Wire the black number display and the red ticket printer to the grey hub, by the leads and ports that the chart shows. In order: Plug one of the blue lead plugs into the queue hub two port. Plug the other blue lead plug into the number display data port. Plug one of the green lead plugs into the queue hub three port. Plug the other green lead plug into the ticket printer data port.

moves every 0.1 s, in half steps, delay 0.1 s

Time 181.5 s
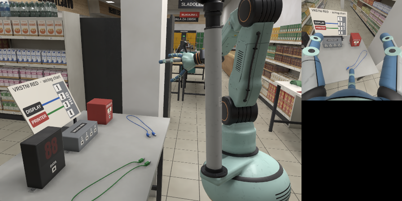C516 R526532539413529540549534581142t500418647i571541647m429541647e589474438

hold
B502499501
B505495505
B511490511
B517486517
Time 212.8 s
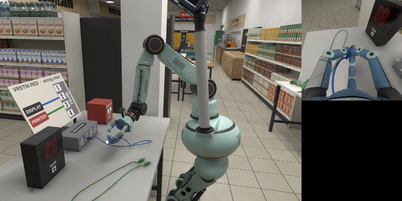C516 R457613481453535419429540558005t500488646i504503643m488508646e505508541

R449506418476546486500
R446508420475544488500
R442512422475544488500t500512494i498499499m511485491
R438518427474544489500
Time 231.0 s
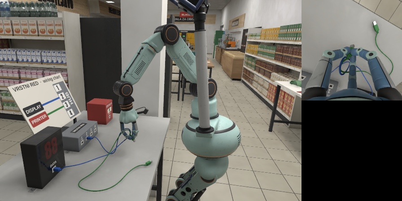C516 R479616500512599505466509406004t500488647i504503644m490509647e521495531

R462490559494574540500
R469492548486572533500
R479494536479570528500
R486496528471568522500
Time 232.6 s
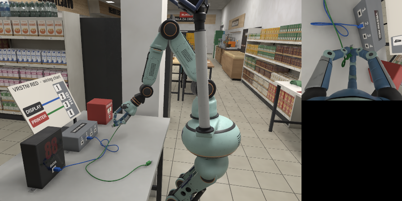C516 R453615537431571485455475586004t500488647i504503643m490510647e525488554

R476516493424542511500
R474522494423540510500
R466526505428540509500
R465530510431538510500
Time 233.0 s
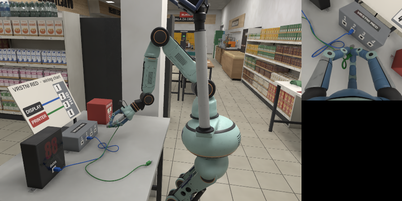C516 R446618537420554475486523596004t500488647i504503643m491510647e513497557

R466534509431534510500
R465536507433530511500
R465534507440524512500
R467532506447518511500
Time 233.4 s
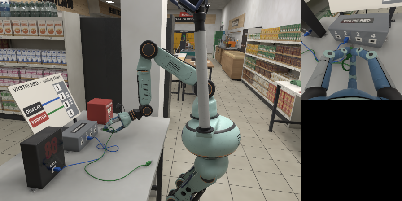C516 R438625539410535473504567574004t500488647i504503643m491510647e499514560

R467530506452514512500
R469526505463512511500
R471524505471508509500
R475518504480504509500t500512494i493495495m513488491
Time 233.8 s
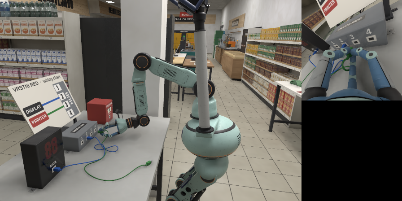C516 R431630540405518473504588548004t500488647i504503643m491510647e490531561

R480514504489504508500t500509496i495497497m510490493
R488508502494502506500
hold
hold
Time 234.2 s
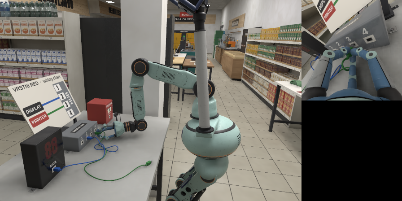C516 R427632541404511473500592540005t500487647i504503644m490509647e488539561

R499502498502500499500
R495506496503498496500
R492506498503498496500
R490506499504498498500
R488504499502498499500
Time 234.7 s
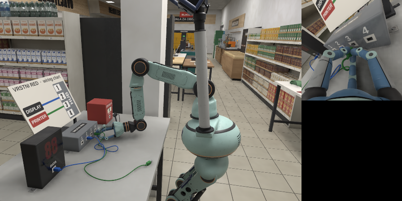C516 R426633540405513473501591541005t500487647i504503644m490509647e488539561

R491500500
R492500502
R492500502
hold
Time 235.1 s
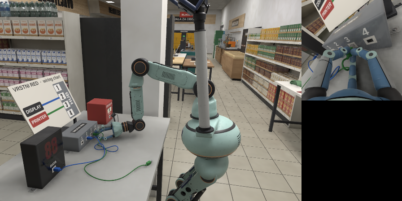C516 R424634540405514472501591542005t500487647i504503643m491509647e488539561

Rt500510495m511490493
Rt500512494i493496496m512489492
Rt500513494i492495495m514488491
R496500500t500513493i491495494m515488490
R494500501
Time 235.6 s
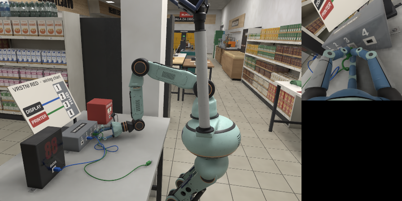C516 R424634540405514472501591542004t500488647i504502643m491509647e488539561

R491500500
R488500499499500498500
R484500500
R484502500t500514493i490494494m516487489
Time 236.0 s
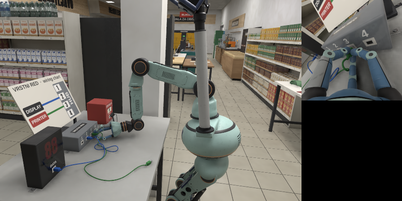C516 R422634540405515472502591542004t500488647i504503643m491510647e488539562

R481500499i490494494m516486489
R478500498t500515492i490493493m517486488
R477500499
R474500498
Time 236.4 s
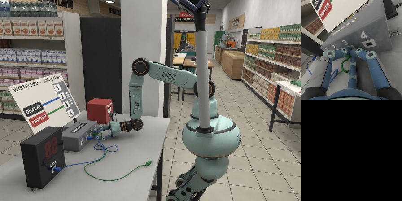C516 R421634541405515472502591542003t500488646i502502642m491510647e488539562

R473500496t500515492i491493494m518485487
R477502494t500516492i490493493m519483486
Rt500516492i489493493
Rt500515492
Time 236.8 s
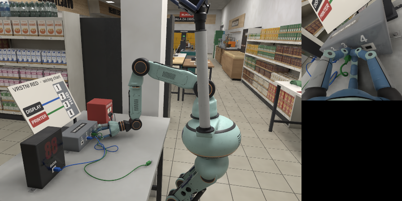C516 R419633541405515472502591542000t500491645i502500641m498511644e488539562

Rt500514493i489494493m512484489
Rt500512494i491496494m510487491
R491504491501500497500t500505498i496498498m504494497
R500504491503500496500t500499500i500501500m499500500
R501504490504502495500t500497500i502502500m497501500
R502502492504502495500t500495500i504503500m495502500
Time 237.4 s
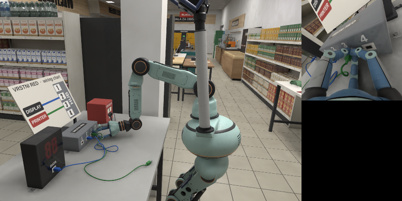C516 R420633541405516472502591542000t500490645i503500642m499512644e488538562

R505500493503500494500t500493500i508506502m491501501
R511500494505500493500t500493501i511509504m488499502
R516500496t500496501i509507504m488498502
R520500496t500499501i505504503m491496502
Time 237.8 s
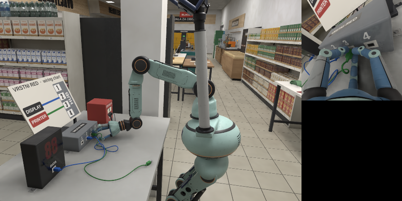C516 R421634540406521474507589545014t500482646i511505643m491513645e489535560

R520500496m497497501
R519500497
R511500499
hold
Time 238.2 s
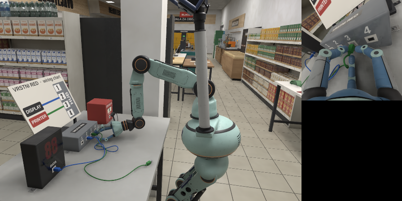C516 R425634539406521474507589546021t500481647i516509646m483510647e489535559

hold
R498500492500504500500t500503500i498498500m503498500
R497500486500506500500t500505500i496498500m504498500
Rt500505500i496498500m504498500
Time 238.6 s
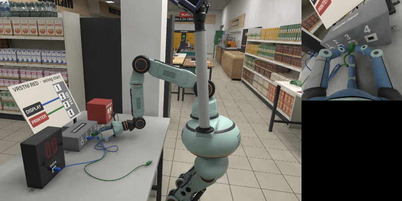C516 R426634539406521475508589546020t500482647i515509646m484509647e489535558

R498500496t500505500i496498500m504497500
Rt500505500i501500500m504497500
R500500500t500499500i501500500m504497500
R500500504t500503499i497498499m503498499
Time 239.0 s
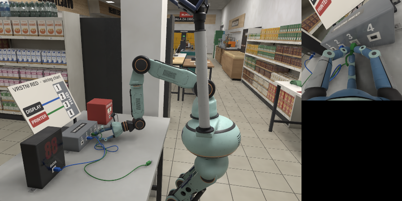C516 R425634537405521476508589546011t500487647i513508647m489507647e489535557

R499498507t500507496i491494496m507495495
R496498509t500508497i490494496m508495495
R492500507t500509496i490494495m509495494
R489500506t500509496i490494494m510494494
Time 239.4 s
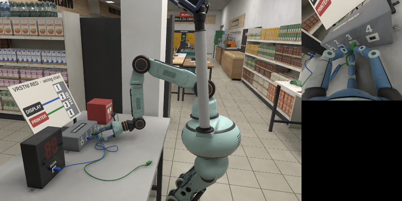C516 R425634538405521476508589546008t500488647i511507646m490506646e489534558

R486500508t500510495i489493493m512493493
R481502508t500511495i488492493m513492493
R481502508t500512494i488492493m514492492
R481500506m515492492
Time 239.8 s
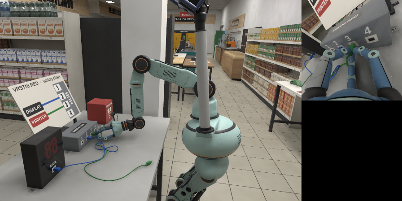C516 R425634539405521476508589546007t500488646i509506645m489506646e489534558

R481500506
hold
hold
hold
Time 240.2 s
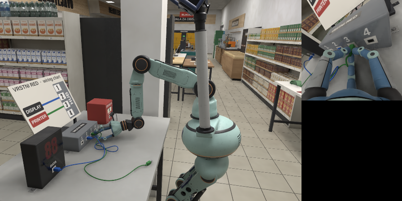C516 R424634539405522476508589546007t500488646i507505645m488505646e489534559

R490500503
R496498502
R498500501
R501500502
R501500502
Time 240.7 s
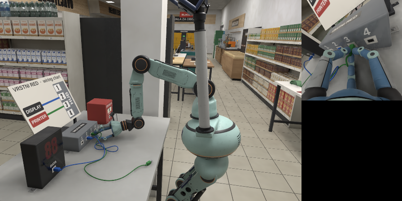C516 R424634539405521476508589546007t500488646i508505645m488505647e489534559

hold
hold
R502498504500500491500t500510495i492495494m514493492
R505496504500500484500t500502498i499499498m506498496
R514494509500500484500t500493500i508504501m497503499
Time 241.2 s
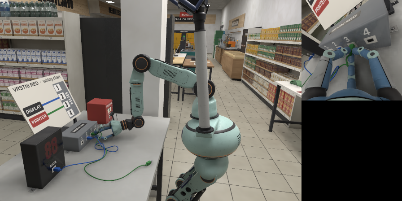C516 R424634540406525476512588546007t500488646i507505645m488506647e490533559

R520492512502500487500t500491500i511506502m494505499
R524486514506500494500t500490501i511506503m492504500
R528484514510500497500t500495501m495503501
R528478514518498499500t500499500i502501501
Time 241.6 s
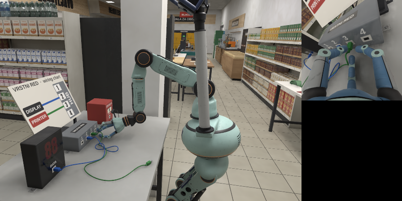C516 R429632542408532477518586548025t500479647i517510646m482510646e492526560

R530472513522496499500
R531462511531490499500
R529458507542486498500
R528456505549482494500
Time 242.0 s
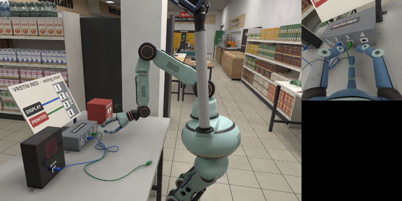C516 R434626545409536479516577562027t500479647i518511647m481511647e497517561

R527456499553478492500
R530458488561468490500
R532466480566462487500
R530476488572462486500
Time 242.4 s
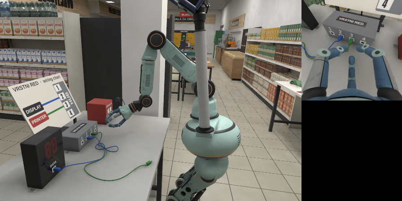C516 R442616544416551482503538592027t500479647i518511647m481511647e509501560

R526484497576462484500
R524486489573456483500
R526490472565448481500
R529492453555442479500
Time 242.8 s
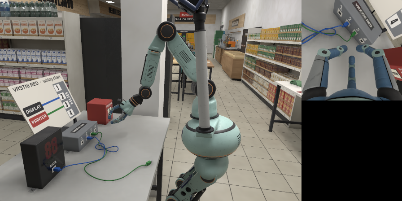C516 R448613542427568490474487596027t500479647i518511647m481511647e521490556

R530492438548434479500
R529494432539430479500
R529496432534428479500
R528496437535428481500
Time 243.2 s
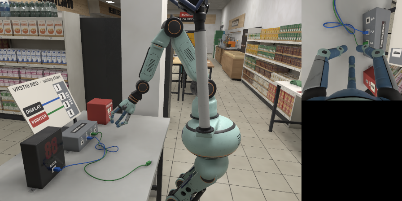C516 R455612528445582484430466563027t500479647i518511647m481511647e529485552

R527498445536428483500
R524500455538428482500
R516500466542432484500
R512502471541432483500
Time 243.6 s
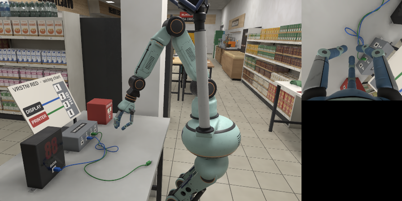C516 R461612519463592483407466515027t500479647i518511647m481511647e530485549

R511502474537430480500
R514504467531428477500
R519504460524428473500
R529504444516422466500
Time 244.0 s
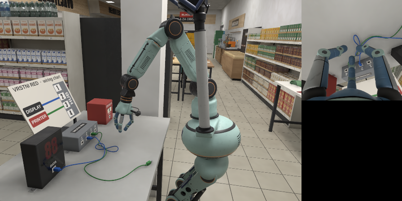C516 R465613511485599497414486451027t500479647i518511647m481511647e527487542

R537506430506420460500
R539508429499420460500
R536508433494420460500
R531508440494422460500
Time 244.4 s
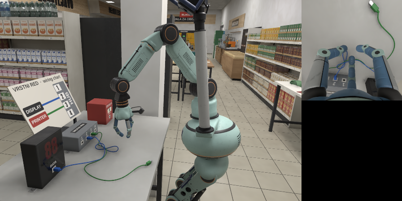C516 R474614497514599502457508410027t500479647i518511647m481511647e521494533

R527508449495426462500
R525510454493428463500
R525514454492430459500
R525516454489432458500
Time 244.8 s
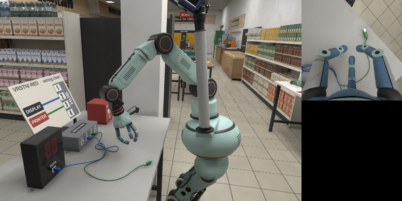C516 R480615486538592513514508401027t500479647i518511647m481511647e513505522

R526520456486436457500
R528526460486442457500
R525532466488450461500
R522538477489460463500
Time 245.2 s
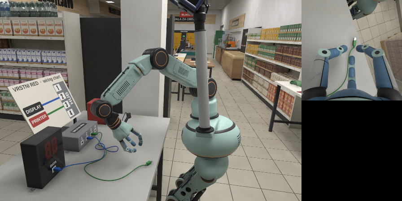C516 R487620478556578527556489418027t500479647i518511647m481511647e508522509

R517542489489468463500
R512542496490474469500
R509540500491480475500
R508532502494488481500
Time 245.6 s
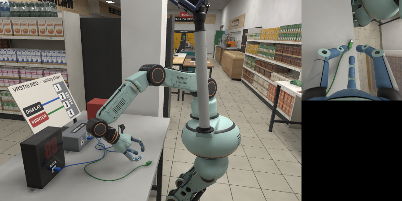C516 R490628475566566536568467435027t500479647i518511647m481511647e504540502

R506526503497494486500
R502514504
R501504502
R500502500500500500500
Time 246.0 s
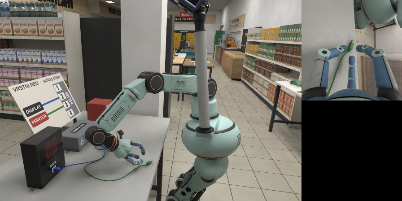C516 R491632476570561538568460438027t500479647i518511647m481511647e503548500

R500500500
R503500501500498500500
R513502502500496500500
R526506502500496500500
